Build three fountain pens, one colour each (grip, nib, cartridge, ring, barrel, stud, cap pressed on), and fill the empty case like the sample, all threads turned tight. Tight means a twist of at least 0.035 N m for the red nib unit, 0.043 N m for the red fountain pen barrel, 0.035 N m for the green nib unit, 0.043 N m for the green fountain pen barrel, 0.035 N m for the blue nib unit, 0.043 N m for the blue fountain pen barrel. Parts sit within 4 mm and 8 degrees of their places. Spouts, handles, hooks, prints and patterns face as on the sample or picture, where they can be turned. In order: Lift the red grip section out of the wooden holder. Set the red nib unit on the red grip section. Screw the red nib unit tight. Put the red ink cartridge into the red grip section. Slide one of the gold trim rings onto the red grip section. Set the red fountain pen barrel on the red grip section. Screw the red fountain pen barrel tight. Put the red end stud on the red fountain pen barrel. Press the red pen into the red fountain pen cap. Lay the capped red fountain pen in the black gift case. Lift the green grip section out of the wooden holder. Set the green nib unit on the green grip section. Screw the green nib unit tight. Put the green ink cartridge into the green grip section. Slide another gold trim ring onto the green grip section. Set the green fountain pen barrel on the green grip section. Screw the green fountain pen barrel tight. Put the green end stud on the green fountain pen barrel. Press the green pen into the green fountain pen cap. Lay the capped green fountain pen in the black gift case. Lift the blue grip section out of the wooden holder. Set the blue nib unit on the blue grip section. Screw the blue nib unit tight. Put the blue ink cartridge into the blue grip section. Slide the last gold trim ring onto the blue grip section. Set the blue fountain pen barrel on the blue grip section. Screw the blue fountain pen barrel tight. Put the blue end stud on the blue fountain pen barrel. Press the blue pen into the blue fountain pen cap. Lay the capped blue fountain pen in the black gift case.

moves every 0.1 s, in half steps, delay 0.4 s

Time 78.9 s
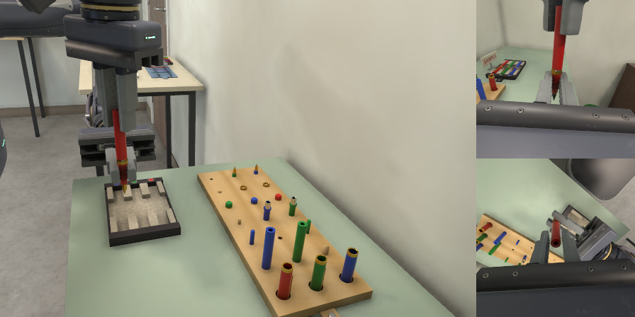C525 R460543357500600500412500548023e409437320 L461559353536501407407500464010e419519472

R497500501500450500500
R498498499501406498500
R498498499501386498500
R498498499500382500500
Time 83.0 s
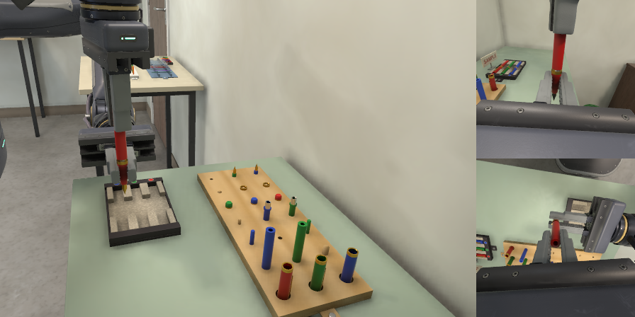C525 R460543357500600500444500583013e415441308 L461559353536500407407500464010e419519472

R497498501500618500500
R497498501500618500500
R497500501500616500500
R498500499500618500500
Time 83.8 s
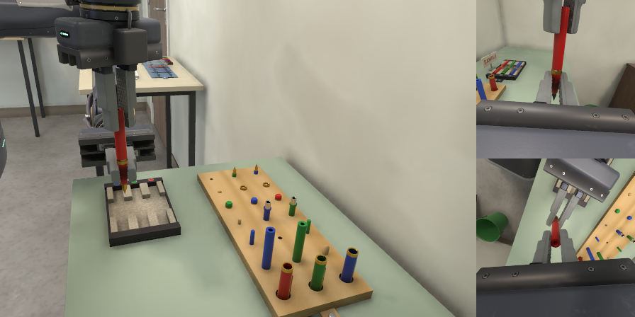C525 R460543357500600500570500572013e414441310 L461559353536500407407500464010e419519472

R500500500500616500500
R500498500500618500500
R500498500499620497500
R498500499499618497500
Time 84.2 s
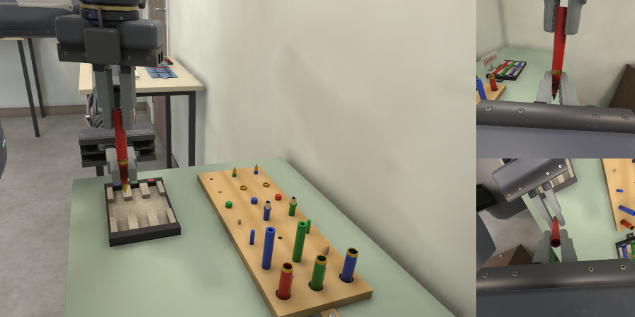C525 R460543357500600500600500491013e413440312 L461559353536500407407500464010e419520472

R498500499501616498500
R500500500500616500500
R500498500498618499500
R500498500499618497500
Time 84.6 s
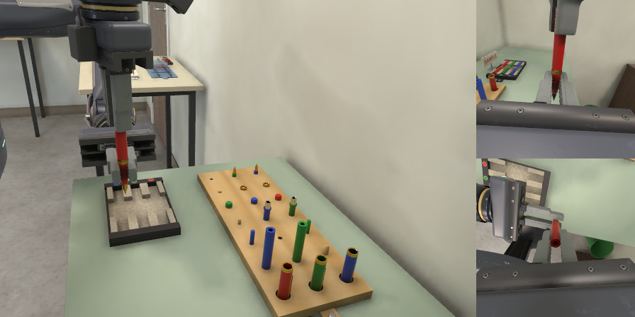C525 R460543357500600500554500416013e412439313 L461559353536500407407500464010e419519472

R498500499499618497500
R498500499501620498500
R500500500500618500500
R500500500500618500500e495494520
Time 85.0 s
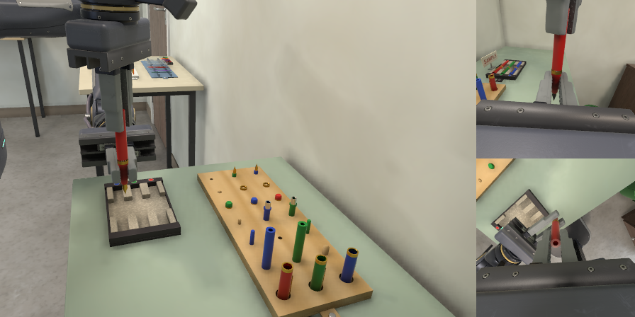C525 R460543357500600500470500405013e411439315 L461559353536500407407500464010e419519472

R500498500499618497500
R498498499499616497500
R498500499501612498500
R498500499500566500500
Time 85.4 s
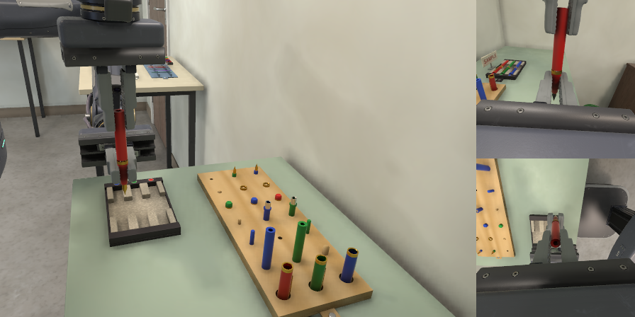C525 R460543357499600500407499464013e410438317 L461559353536501407407500464010e419519472

R498498499498524499500
hold
R498500499
R498500499501500498510
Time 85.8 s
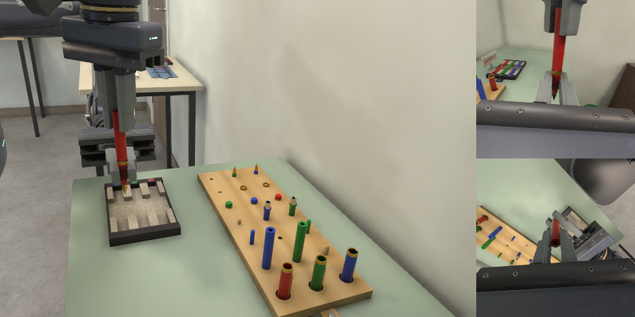C525 R460543357500600500410500544013e409437320 L461559353536501407407500464010e419519472

R498498499501500498506
hold
hold
hold
hold
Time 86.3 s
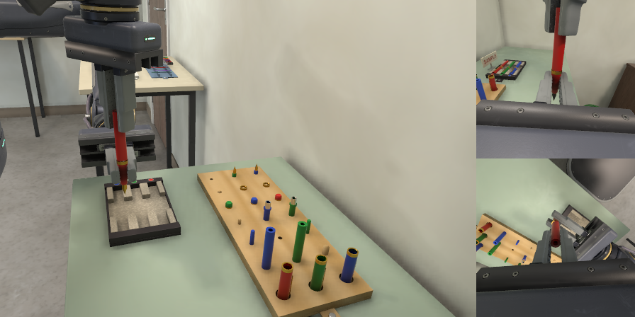C525 R460543357500600500412500548013e408437320 L461559353536500407407500464010e419519472

R497500501500492500500
R497500501500450500500
R498498499500406500500
R498498499500386500500
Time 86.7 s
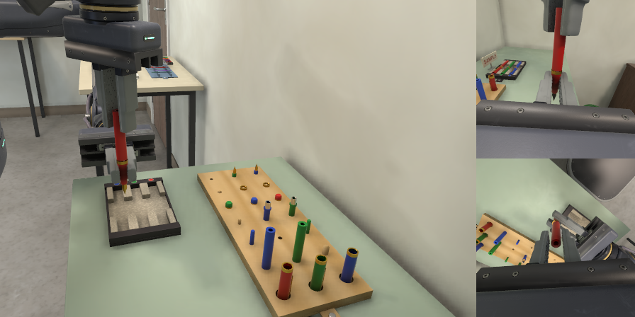C525 R460543357500600500412500548019e408437320 L461559353536500407407500464010e419519472

R498498499500382500500
R497498501500384500500
R497498501500382500500
R498500499500384500500
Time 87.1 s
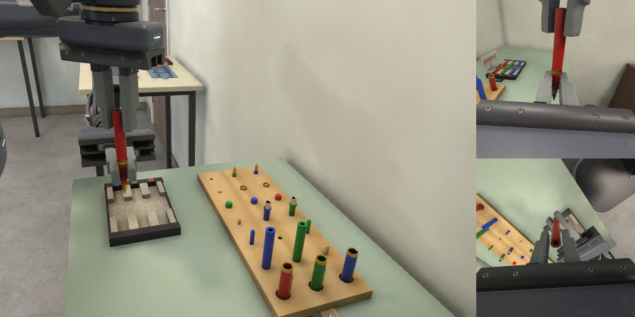C525 R460543357500600500401500513019e409437319 L461559353536500407407500464010e419519472

R498500499500382500500
R498498499500382500500
R498498499500384500500
R497500501500384500500
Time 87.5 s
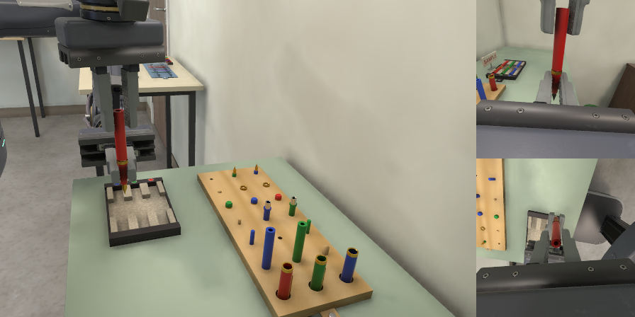C525 R460543357500600500428500431019e410438316 L461559353536500407407500464010e419519472

R497500501500382500500
R498498499500384500500
R498498499500382500500
R497498501500384500500
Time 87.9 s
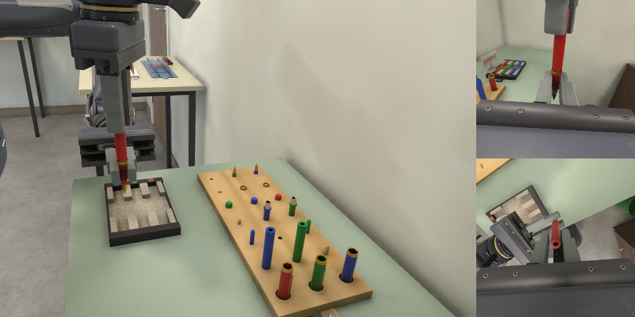C525 R460543357500600500508500400019e412439314 L461559353536500407407500464010e419519472

R497498501500382500500
R498498499501382498500
R498500499501384498500
R498500499500380500500
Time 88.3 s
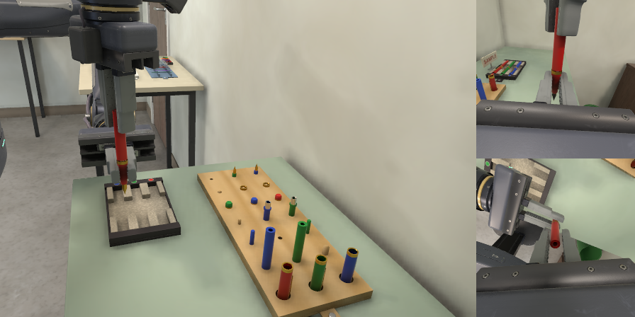C525 R460543357500600500583500444019e413440313 L461559353536500407407500464010e419519472

R498498499500384500500
R497498501500384500500
R497498501500382500500
R498500499500382500500
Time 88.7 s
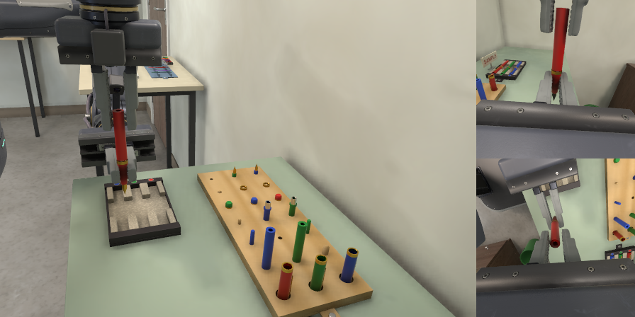C525 R460543357500600500595500530019e414440311 L461559353536500407407500464010e419519472

R498500499500384500500
R497498501500382500500
R497498501501390498500
R498500499500432500500
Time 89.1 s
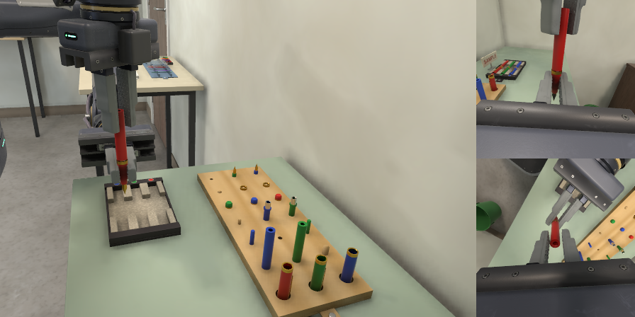C525 R460543357500600500537500593019e415441309 L461559353536500407407500464010e419519472

R498498499500474500500
hold
hold
R497500501500502500495
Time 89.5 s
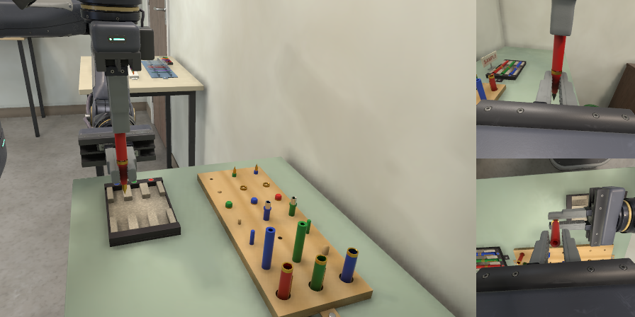C525 R460543357500600500454500589019e416442308 L461559353536500407407500464010e419519472

hold
hold
hold
hold
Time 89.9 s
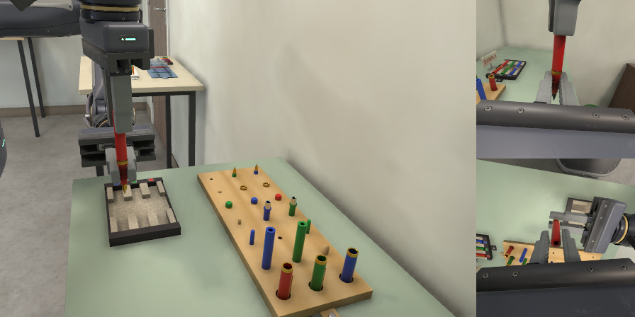C525 R460543357500600500444500583019e416442308 L461559353536500407407500464010e419519472

R498498499500500500496
hold
R498498499500500500496
R498498499500508500505
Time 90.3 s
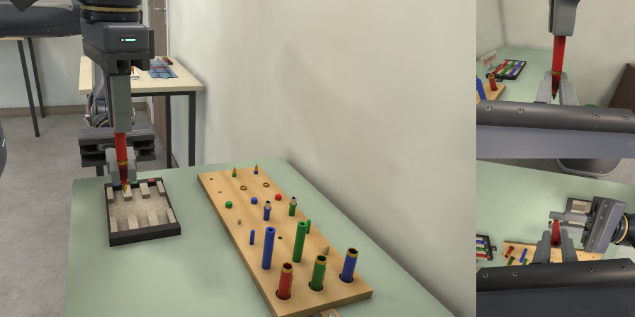C525 R460543357500600500444500583014e416442308 L461559353536500407407500464010e419519472

R497498501500548500500
R497498501498594499500
R497498501500614500500
R498500499501614498500
R498498499500616500500
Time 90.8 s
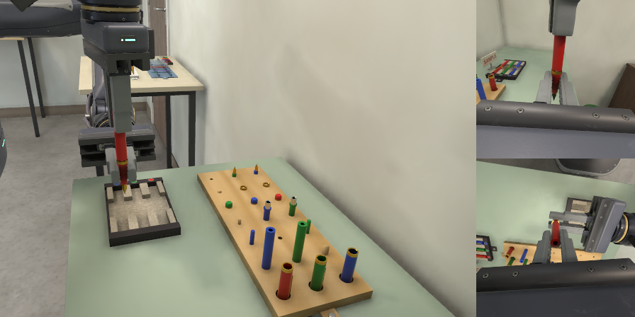C525 R460543357500600500446500584013e416442308 L461559353536501407407500464010e419519472

R497498501500618500500
R497498501498620499500
R497498501500616500500
R497500501501616498500
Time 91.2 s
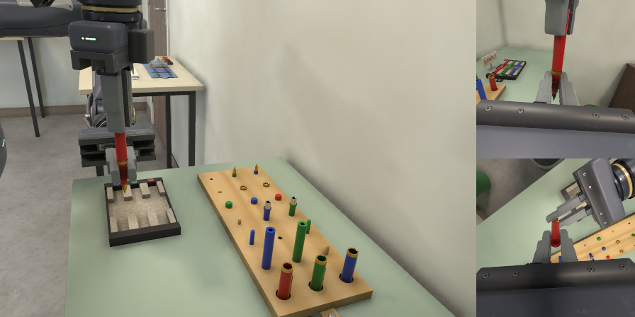C525 R460543357500600500522500598013e415441309 L461559353536500407407500464010e419519472

R497498501501618498500
R499498502500618500500e493496514
R500498500500618500500
R499498502501616498500
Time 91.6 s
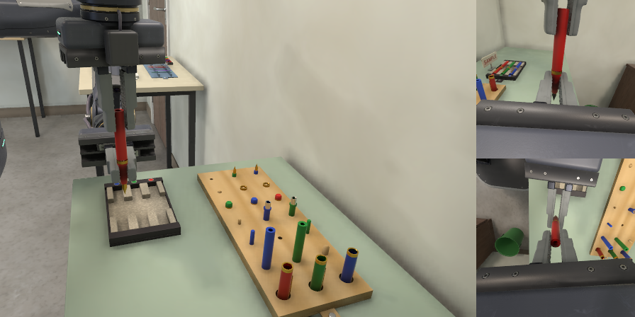C525 R460543357500600500590500544013e414440310 L461559353536500407407500464010e419519472

R500498500501618498500
R500498500500614500500
R500498500500614500500
R500500500499620497500
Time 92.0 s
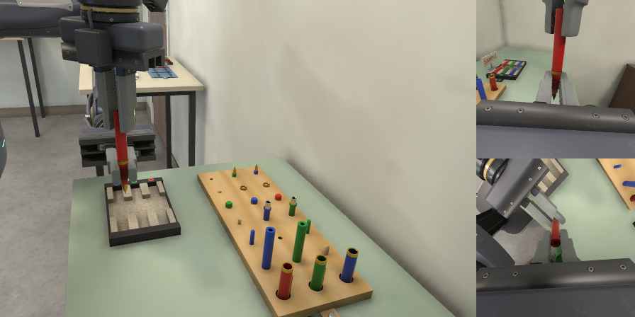C525 R460543357500600500591500458013e413440313 L461559354536500407407500464010e419519472

R500500500499618497500
R500498500501616498500
R500498500500618500500
R498498499500618500500
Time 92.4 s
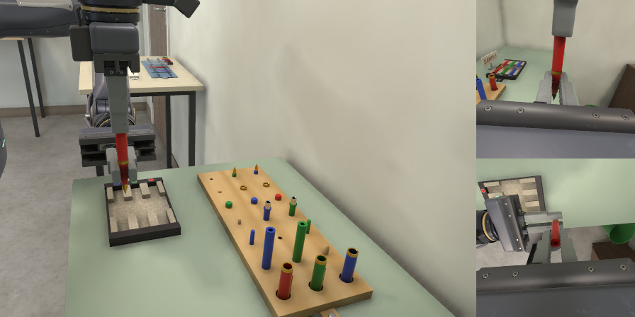C525 R460543357499600500525500403013e412439314 L461559353536500407407500464010e419519472

R498500499499618497500
R498500499499616497500
R500498500500618500500
R500498500500620500500
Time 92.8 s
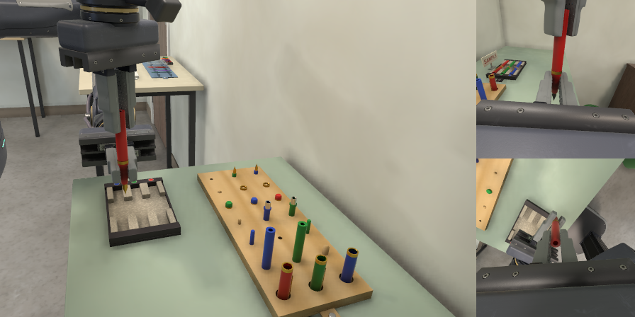C525 R460543357499600500440500420013e411439316 L461559353536501407407500464010e419519472

R500498500501612498500
R498498499501570498500
R498498499501524498500
hold
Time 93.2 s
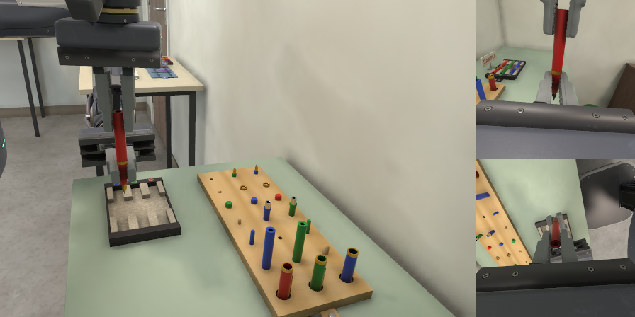C525 R460543357500600500400500496014e410438319 L461559353535500406406500465010e419519472

hold
R499500502500500500513
hold
hold
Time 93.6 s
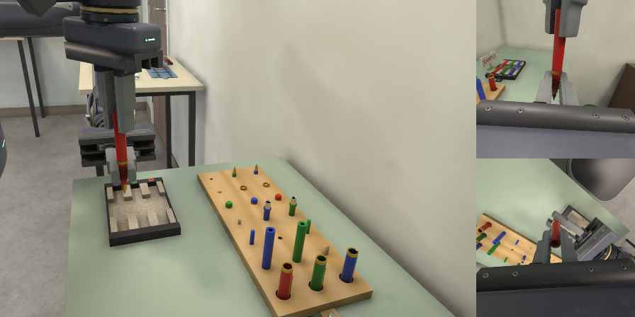C525 R460543357500600500412500547014e409438320 L461559353535501406406500465010e419519472

R498498499
R498496499
R498488499
R498476499
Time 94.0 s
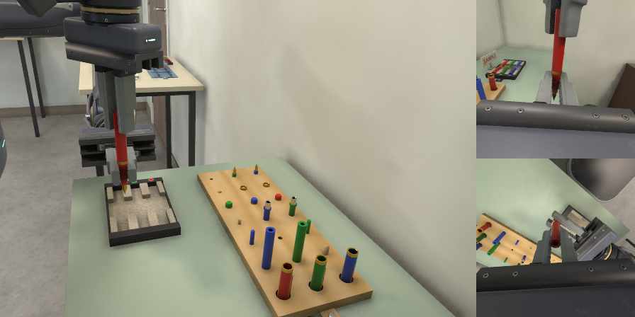C525 R460543357500600500412500547014e409438320 L461559353535501406406500465010e419519472

R496456500500498500500
R499444502500494500500
R511450510498480499500
R528464520498464499500
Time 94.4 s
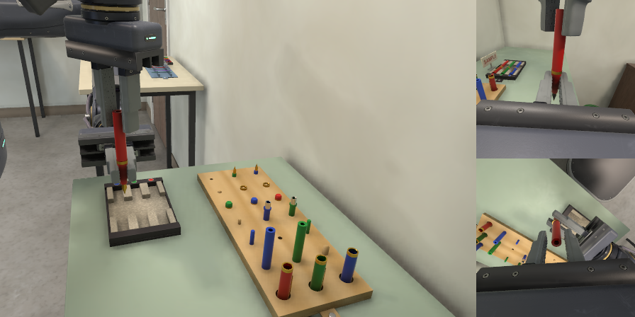C525 R460542357500600500412500547026e408437319 L461559353536500407407500464010e419519472

R551484538500444500500
R567504550500428500500
R574526553500420500500
R574544553500418500500
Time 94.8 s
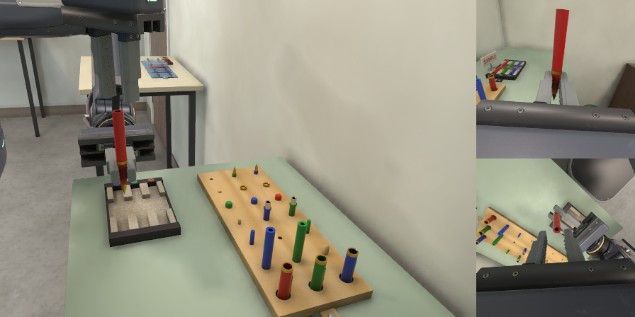C525 R461532358500600500409500541026e406437315 L461559353536500407407500464010e419519472

R571556552501416498500
R569564551503416499500
R564566546502418501500
R566570547501414498500
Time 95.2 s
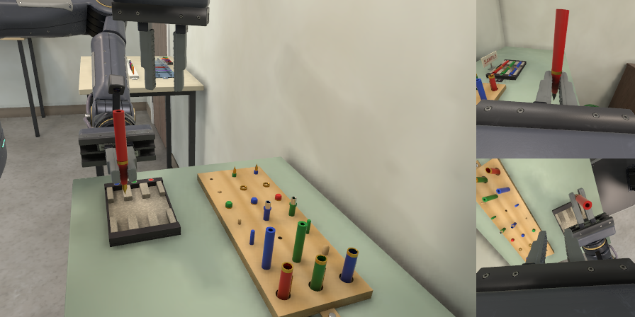C525 R475533367500600499400500491026e416440328 L461559353536500407407500464010e419519472

R568570548501414498500
R568568548501414498500
R566568547501416498500
R564568546501418498500
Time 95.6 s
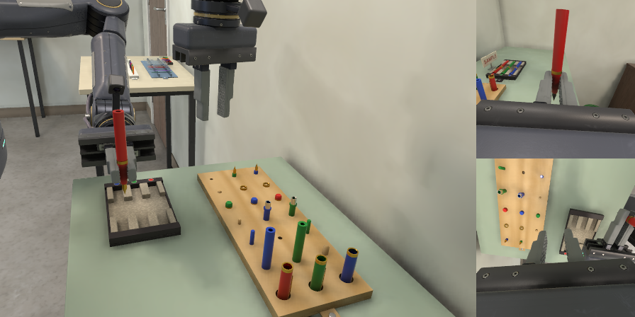C525 R491546378499600500425499434026e434449340 L461559353536500407407500464010e419519472

R564570546501422498500
R562574543501430498500
R548576534501450498500
R534580525501468498500
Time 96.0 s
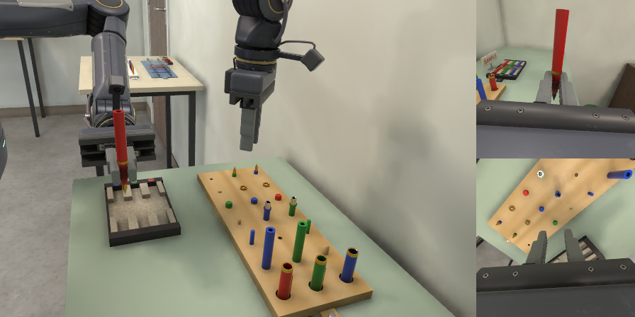C525 R506562389500600500479500402026e450466348 L461559353536500407407500464010e419519472

R516568512501486498500
R503550504
R500536500
R500524500
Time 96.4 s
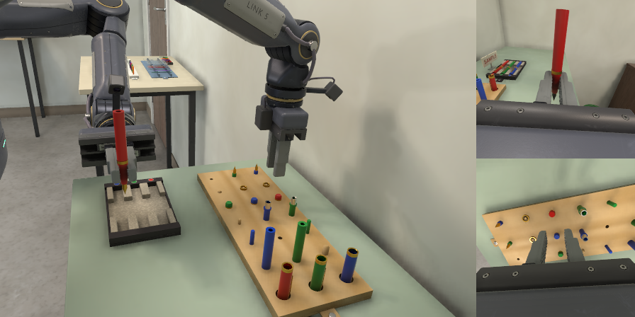C525 R519578398499600500529500404026e461488355 L461559353536500407407500464010e419519472

R498512499
hold
R496498498
hold
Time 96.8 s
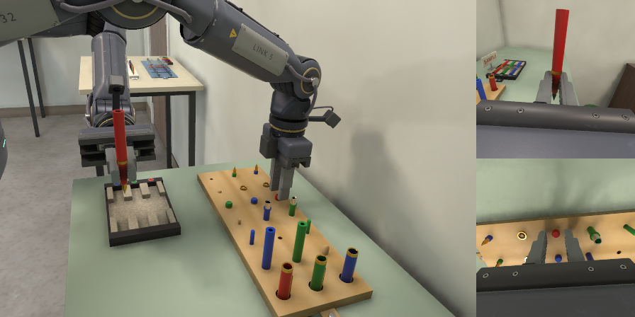C525 R521591400500600500535500406026e464498358 L461559353536500407407500464010e419519472

hold
R498498499500498500474
hold
R498498499
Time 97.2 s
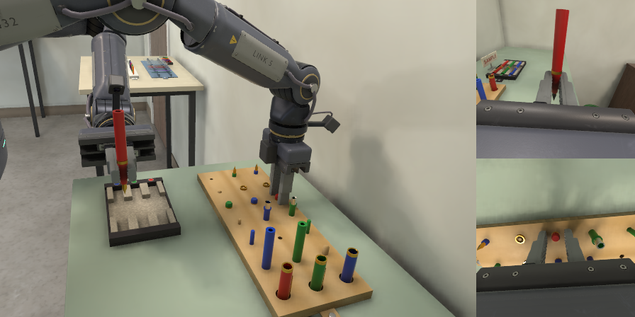C525 R521593400500600500535500406026e464499358 L461559353536500407407500464010e419519472

hold
hold
hold
R498496499
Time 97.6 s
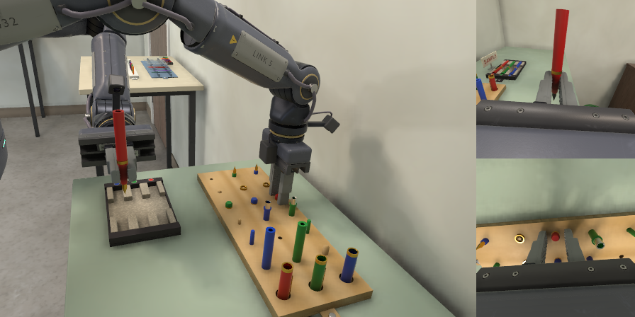C525 R521593400500600500536500407026e464499358 L461559353536500407407500464010e419519472

R498488499
R498474499
R497452501
R495434497
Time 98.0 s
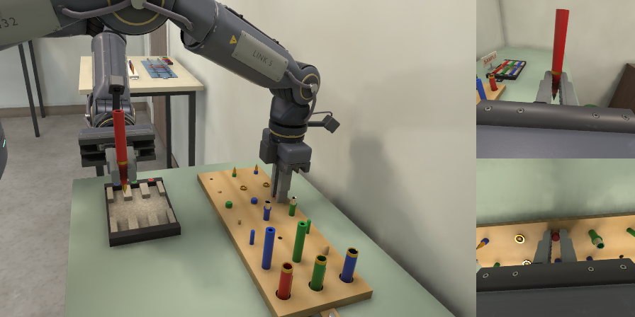C525 R521593400500600500536500407012e464499358 L461559353536500407407500464010e419519472

R482422487
R466416475
R449420462
R438428453
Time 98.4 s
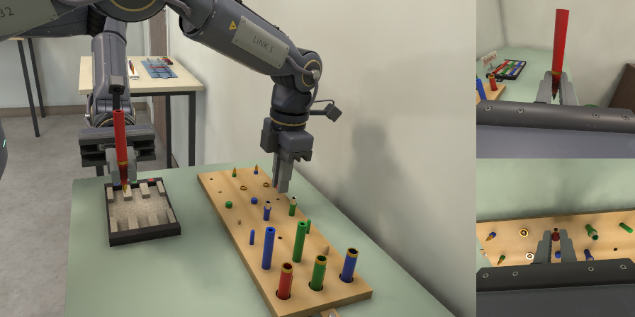C525 R521585400500600500536500407012e463496358 L461559353536500407407500464010e419519472

R432434448
R430436447
R428438446
R431438445
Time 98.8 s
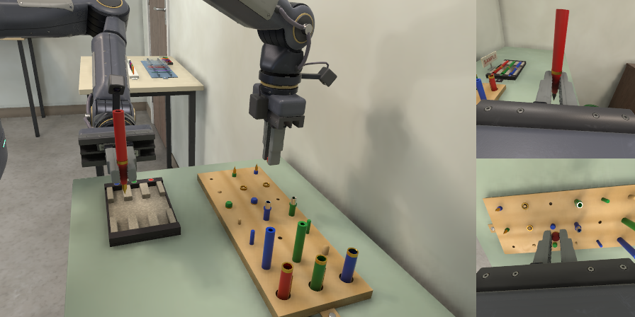C525 R513568394501600500536500407012e458478351 L461559353535500407407500465010e419519472

R431438445
R430438447
R430438447
R428438446
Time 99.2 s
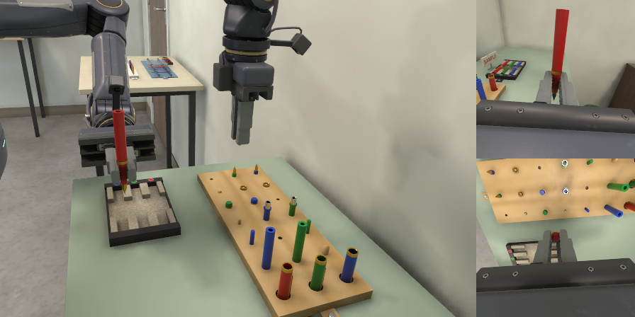C525 R498555382501600501536500407012e446460339 L461559353536500407407500464010e419519472

R426442447
R427446449
R429458455
R433474464
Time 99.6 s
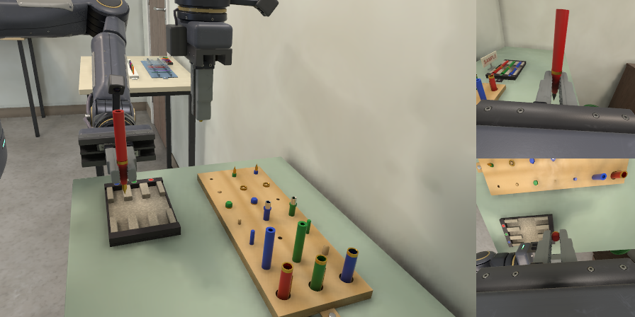C525 R483541370501600501536500407012e432447326 L461559353535500407407500465010e419519472

R446494474
R459510483
R476518491
R488518497
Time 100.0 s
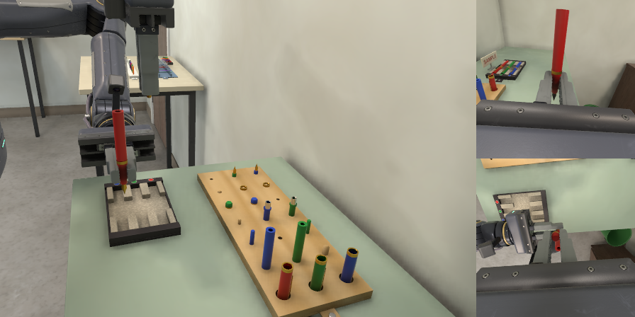C525 R467531360500600501536500407012e415440313 L461559353536500407407500464010e419519472

R496512500
hold
hold
hold
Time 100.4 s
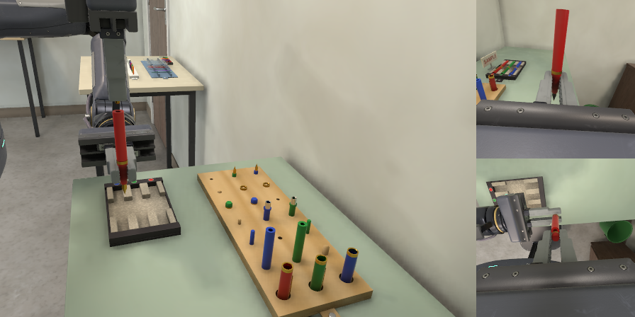C525 R460533357500600500536500407012e408439308 L461559353536500407407500464010e419519472

R500500500
R500502500
R499508502
R497516501
R498524499
R498528499
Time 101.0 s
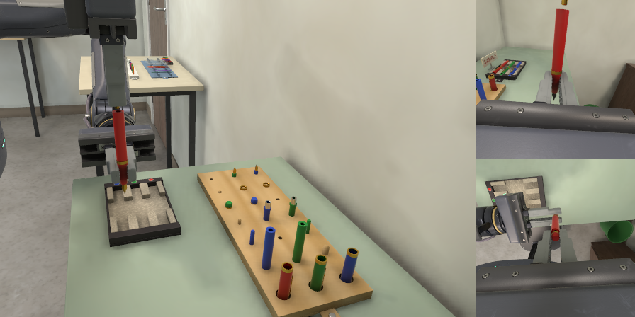C525 R460535357500600500536500407012e409440308 L461559353536500407407500464010e419519472

R498530499
R496530500
R494526499
hold
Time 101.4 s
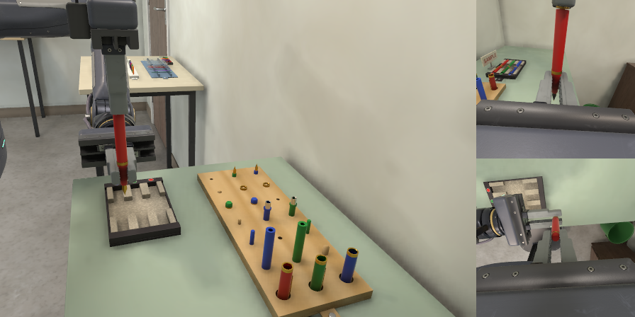C525 R460538357500600500536500407012e411440310 L461560354536501407407500464010e419519472

R495522497
hold
hold
R496516498
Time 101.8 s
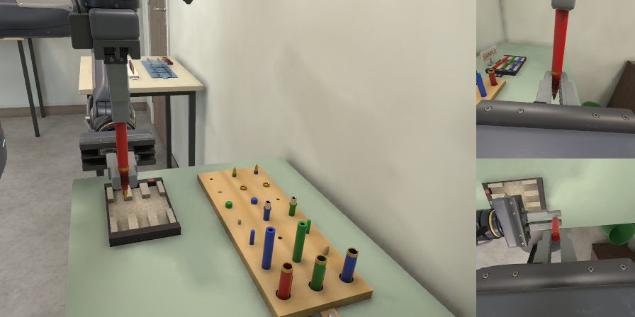C525 R460540357500600501536500407012e412440310 L461562354536503407407499464010e419520472

R496510498
R495500497
R495490497
R496488500
R497490501
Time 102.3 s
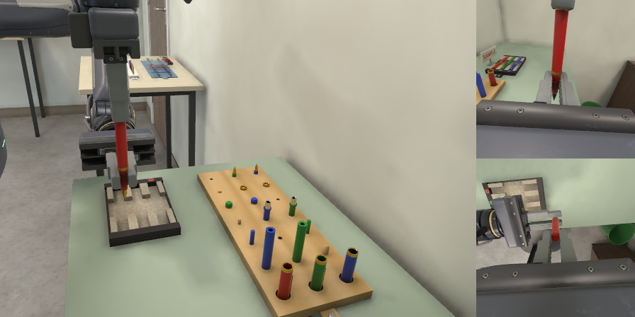C525 R460539357500600501536500407012e411440310 L461561354536503407407499464010e419519472

R497494501500500500500
R498496499
hold
hold
